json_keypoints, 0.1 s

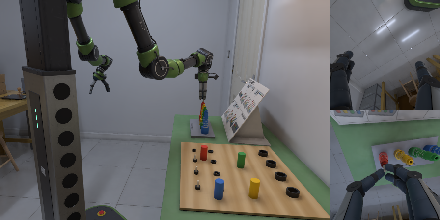R 637 -218 162, -3 -7 -100, -79 -61 6, 0, tips 0 -9 145, 12 8 147, -12 7 146. L 442 594 98, 0 0 -100, -100 0 0, 126, tips 0 75 145, 12 -74 147, -12 -74 147. Base. Camera -451 -983 433, 69 68 -26, 70 -71 2
{"right": {"points": [639.9, -209.7, 282.1, 644.6, -211.7, 161.8, 628.8, -223.8, 163.1], "thumb": [0.0, -8.6, 145.0], "index": [11.5, 8.3, 146.8], "middle": [-11.5, 7.1, 145.7]}, "left": {"points": [442.5, 593.9, 217.8, 369.2, 593.7, 98.0, 515.3, 593.7, 97.6], "thumb": [0.0, 75.2, 145.4], "index": [11.5, -74.1, 146.5], "middle": [-11.5, -74.1, 146.5]}, "base": [0.0, 0.0, 0.000]}

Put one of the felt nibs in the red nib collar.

{"right": {"points": [639.6, -209.8, 275.9, 644.3, -211.9, 155.6, 628.5, -224.0, 156.9], "thumb": [0.0, -7.7, 144.5], "index": [11.5, 6.6, 146.1], "middle": [-11.5, 7.2, 145.6]}, "left": {"points": [442.3, 593.5, 217.9, 369.1, 593.5, 98.0, 515.2, 593.5, 97.8]}, "base": [0.0, 0.1, 0.000]}
